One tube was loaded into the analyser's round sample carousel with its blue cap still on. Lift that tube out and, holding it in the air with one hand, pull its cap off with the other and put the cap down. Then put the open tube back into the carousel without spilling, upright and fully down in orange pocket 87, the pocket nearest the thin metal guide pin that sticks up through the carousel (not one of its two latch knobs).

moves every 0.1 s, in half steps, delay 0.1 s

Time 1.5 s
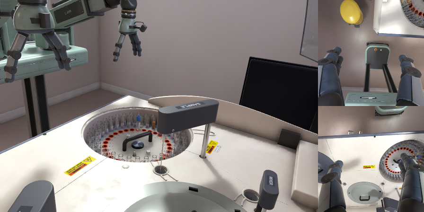C523 R432549398500600500551500586126t500425646i512574647m488574647e415496415 L472561510500600500449500414126t500575645i512426647m488426647e453508523

R500498500 L500498500
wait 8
R500500503t500501500i500499500m500499500 L500500500498502499500t500499500i500501500m500501500
R510504510500504500500t500512500i500488500m500488500 L505504494491506496500t500488500i500512500m500512500
R523512522500510500500 L510508487480512493500i500512500m500512500
R547526543500520500500t500510499i500490499m500490499 L516514482471518488500t500490500i500511500m500511500
R570540563503528500500t500507499i500490499m500490499 L520516477465524486500t500493500i500511500m500511500
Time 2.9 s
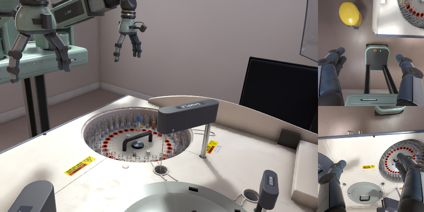C523 R433550400500600500552500585112t500435646i512564647m488564647e416497416 L473561509502600496447497415112t500566646i512436647m488436647e452508524

R585548577503536500500t500506500i500489500m500489500 L521518476462526484500t500494500i500511500m500511500
R593552585503538500500t500506500i500488500m500488500 L522520474459526484500t500494500i500511500m500511500
R597556588503540500500t500506500i500488500m500488500 L522520474459526484500t500494499i500511499m500511499
R597556591504540498500t500507500i500488500m500488500 L522520474459526484500t500493500i500511495m500511495
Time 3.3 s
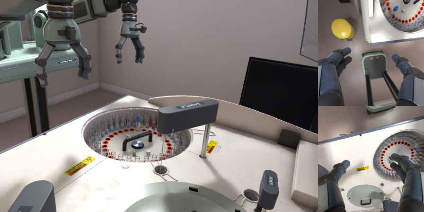C523 R447558412500600501568499573088t500444646i512549647m488549647e430505427 L477565504508596473434484427089t500556646i512450647m488450647e451514533

R598556589502542497500t500508500i500488500m500488500 L522518474460526483500t500492500i500512490m500512490
R595556589502542497500t500509500i500488500m500488500 L522518474459524481500t500491499i500513485m500513485
R597556588502540497500t500509500i500488500m500488500 L522520474460524483500t500491496i500511489m500511489
R597556588502540497500t500509500i500488500m500488500 L523520472459526484500t500491492i500510494m500510494
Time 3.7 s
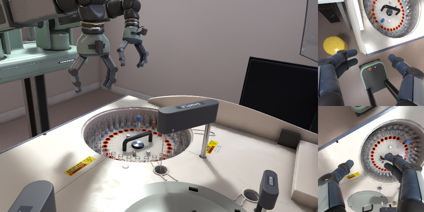C523 R461566425501600502581498558068t500452646i512537647m488537647e439511436 L480567500510588454424477439065t500548646i512465637m488465637e452519538

R597558588502540497500t500509500i500488500m500488500 L523520472459526484500t500491488i500502498m500502498
R593560585502540497500t500512500i500495500m500495500 L523520472459526484500t500488487i500504499m500504499
R587564581502540497500t500512500i500495500m500495500 L523520472460524483500t500490492
R577570573502538497500t500512500i500497500m500497500 L523520472460524483500t500492496
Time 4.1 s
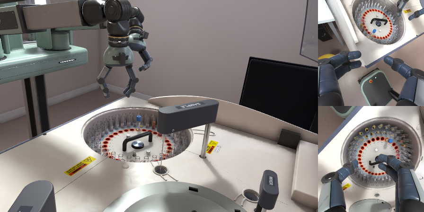C523 R477575439503600503592496539043t500464646i512524647m488524647e452518447 L484571495509575434414472457044t500534633i512473631m488473631e455528544

R564576561502532497500t500502499 L523522472460526483500t500501503
R549580547501526498500t500510497i500490497m500490497 L523520472460526483500t500500502i500506498m500506498
R531574528501518498500t500503499i500498499m500498499 L522520474462524484500t500498499i500500501m500500501
R516560515t500511497i500493498m500493498 L520516477465520486500i500499501m500499501
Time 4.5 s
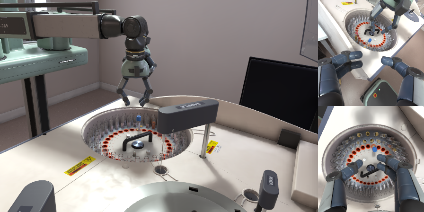C523 R489589450504600503598495519024t500476644i512517645m488517645e463531456 L488574489504555417406474478035t500530632i512477630m488477630e462541547

R505538506t500501502i500504502m500504502 L514512485476514489500
R500518503t500502500i500499500m500499500 Li500499500m500499500
Rt500498502i500504501m500504501
hold
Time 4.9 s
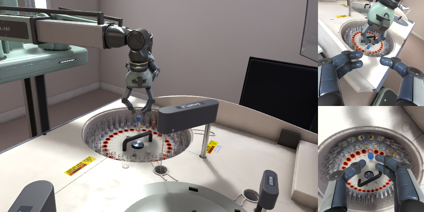C523 R490595451505600503599495516021t500480645i512517646m488517646e463535457 L490576487500544410403477489034t500527629i512476631m488476631e466547548

Ri500503501m500503501
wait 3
R498496499 L497496498
hold
hold
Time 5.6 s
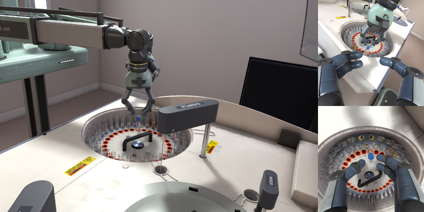C523 R490596451505600503599494516024t500479645i512520647m488520647e463535457 L490576487500544410403477489034t500526629i512475631m488475631e466547548

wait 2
R500506500
R500514500
R498522499
R498526499
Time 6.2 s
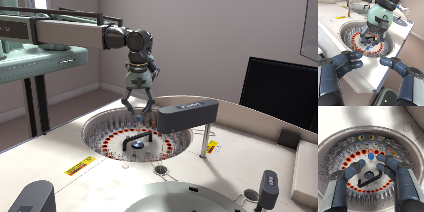C523 R490597451505600503599494516024t500479645i512520647m488520647e463537457 L490576486500544410403477489034t500526629i512475631m488475631e466547548

R498526499
R498524499
R498516499
hold
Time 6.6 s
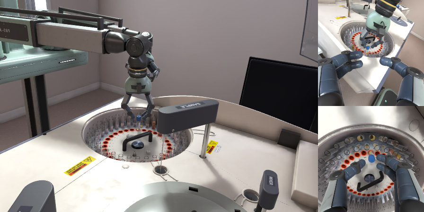C523 R490601451505600503599494516024t500479645i512520647m488520647e463540457 L490576486500544410403477489034t500526629i512475631m488475631e466547548

hold
hold
hold
Rt500505500i500495500m500495500
hold
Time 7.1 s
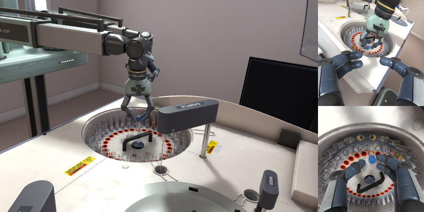C523 R490602451505600503599494516022t500480645i512519647m488519647e463541456 L490576486500544410403477489034t500526629i512475631m488475631e466547548

Rt500505500i500495500m500495500
Rt500505500i500495500m500495500
Rt500505500i500495500m500495500
Rt500505500i500494500m500495500
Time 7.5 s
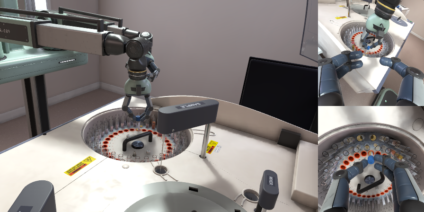C523 R490602451505600503599494516011t500486646i512514647m488513647e463541456 L490576486500544410403477489034t500526629i512475631m488475631e466547548

Rt500499500i500499500m500494500
Rt500499500m500494500
Rm500494500
Rt500508497i500493497m500497498
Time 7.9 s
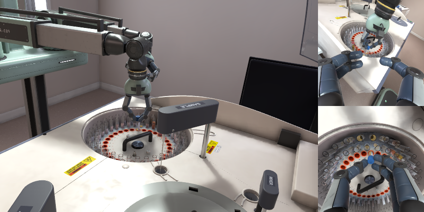C523 R490602451505600503599494516008t500485646i512514648m488507647e463541456 L490576486500544410403477489034t500526629i512475631m488475631e466547548

Rt500518492i500486494m500491494
Rt500525487i500479491m500485491
R500492500t500524486i500476489m500486492
R500478500t500521488m500491495
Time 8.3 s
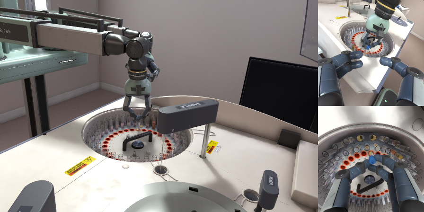C523 R490602451505600503599494516000t500491644i512514647m488498642e463541456 L490576486500544410403477489034t500526629i512475631m488475631e466547548

R500458500i500474488 L499498492497502500500
R498440499 L494500478494504498500
R498418499 L486502449488508496500
R498396499 L477504418479514492500
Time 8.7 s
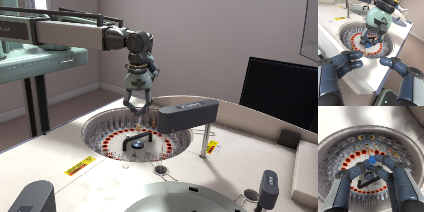C523 R490595451505600503599494516000t500491644i512514647m488497641e463537456 L489576485499542409403477491034t500526629i512475631m488475631e466547547

R496380492 L470508390473518490500
R490372483 L466508372468522486500
R479382462501502498500 L464508365465522486500
R463406432t500520489i500473487 L464508362465522486500
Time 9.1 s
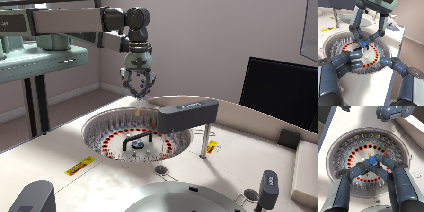C523 R489577449505600503599494516000t500491644i512515648m488497641e463522456 L484577467491529405402482504034t500526629i512475631m488475631e467554537

R448438406502502497500 L462510361465522486500
R440464390502502497500 L462510361465522486500
R436484382502502497500 L462508361465522486500
R434490378502502497500 L462508361470520487500
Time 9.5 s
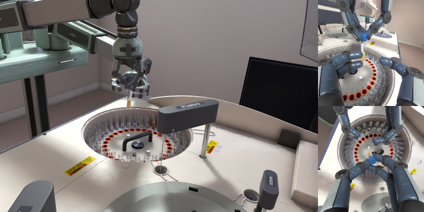C523 R480567432507600505599492514000t500491644i512515648m488497641e454511440 L477578442479509403402493520034t500526629i512475631m488475631e469567514

R434494378 L464506365477514490500
R436494382501502498500 L465506371486508495500
R444496398501502498500 L466504382
R457496420 L470500394
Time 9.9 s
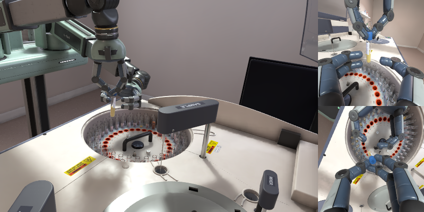C523 R470566414509599506599490513000t500491644i512515648m488497641e444511424 L472579421473500404404500527034t500526629i512475631m488475631e469572495

R471498448 L473498412
R485498474t500519490i500472486 L480498430
L486498452
hold
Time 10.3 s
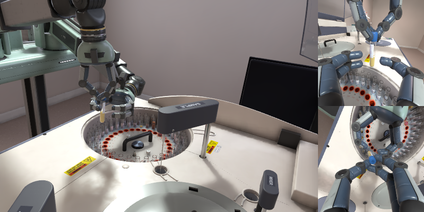C523 R467566407509599506599490513000t500491644i512514648m488497641e441511418 L468579408473500404404500527034t500526629i512475631m488475631e467573484

hold
hold
L500498500
hold
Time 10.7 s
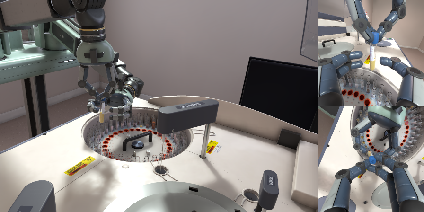C523 R467566407509599506599490513000t500491644i512514648m488497641e441511418 L468579407473500404404500527034t500526629i512475631m488475631e467573483

L500498500
hold
hold
R500498503 L500498503
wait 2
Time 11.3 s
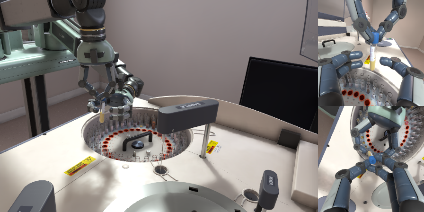C523 R467566407509599506599490513000t500491644i512514648m488497641e441511418 L468579407473500404404500527034t500526629i512475631m488475631e467573483

R499498502503500492500 Lt500495500i500505500m500505500
R497498500507500488500
R496498499507500488500 Lt500495500i500505500m500505500
Rt500518491i500471485 Li500505500m500505500
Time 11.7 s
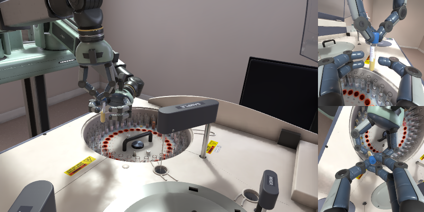C523 R467566407513599508598486513000t500491644i512514648m488497641e440511418 L468579407473500404404500527026t500522629i512479631m488479631e467573483

Lt500498500i500505500m500505500
Lt500502500i500505500m500505500
Lt500503500i500505500m500505500
Li500505500m500505500
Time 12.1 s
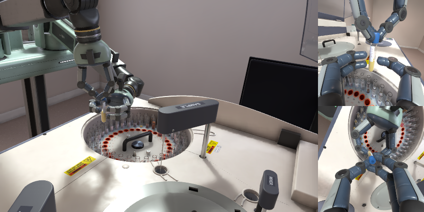C523 R467566407515598509598484513000t500491644i512514647m488497641e438511417 L468579407473500404404500527019t500522629i512485631m488485631e467573483

Li500505500m500505500
Li500505500m500505500
Li500505500m500505500
Li500505500m500505500
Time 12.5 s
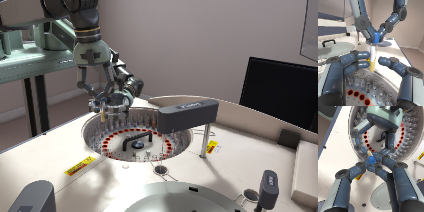C523 R467566407515598509598484513000t500491644i512514647m488497641e438511417 L468579407473500404404500527015t500524629i512491631m488491631e467573483

Lt500495499i500501499m500501499
Lt500490497i500504497m500504497
Lt500486493i500507494m500507494
Lt500485492i500511493m500510493
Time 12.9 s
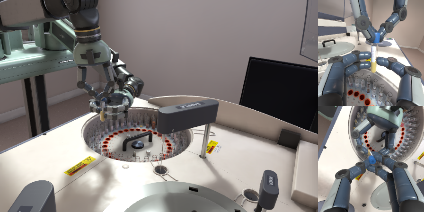C523 R466566407515598509598484513000t500491644i512514647m488497641e438511417 L468579407473500404404500527007t500518628i512493630m488494630e467573483

hold
Lt500486493i500513493m500512494
hold
hold
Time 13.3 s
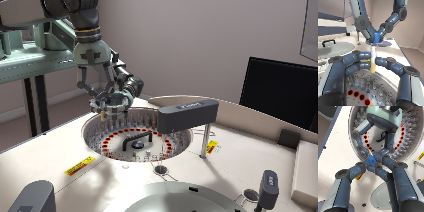C523 R467566407515598509598484513000t500491644i512514647m488497641e438511417 L468579407473500404404500527005t500517628i512494630m488494629e467573483

Lt500493497i500507497m500506497
Lt500500499i500500499m500500499
Lt500502499i500498499m500498499
Lt500504499i500496499m500496499
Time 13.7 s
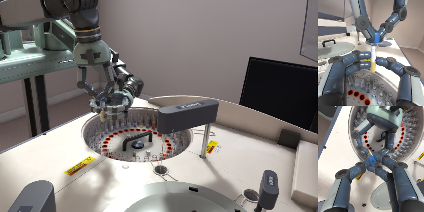C523 R467566407515598509598484513000t500491644i512514647m488497641e438511417 L468579407473500404404500527009t500518628i512492630m488493630e467573483

Lt500509501i500487500m500487500
Ri500471484m500493496 Lt500510502i500485500m500485500
Lt500503501i500489501m500489501
Lt500498501
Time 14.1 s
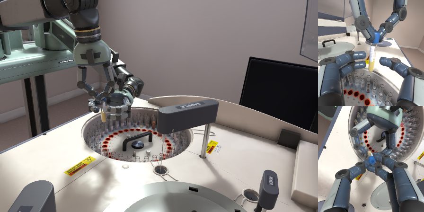C523 R467566407515598509598484513000t500491644i512514647m488497641e438511417 L468579407473500404404500527031t500527629i512479630m488479630e467573483

hold
Lt500498500
R500498500494500501500
R504496498486500502500
